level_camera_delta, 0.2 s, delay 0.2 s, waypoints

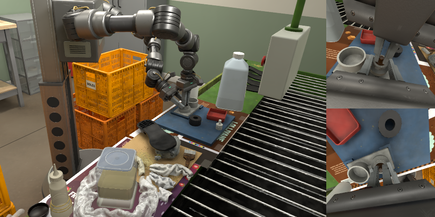R 138 562 1175, 0 100 0, -66 0 -75, 11. L 134 576 1177, 77 42 -48, -53 0 -85, 41. Base. Camera 1438, 2 46 89, 100 -5 0

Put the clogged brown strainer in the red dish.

R500497500500500500489 L499507500500501500490
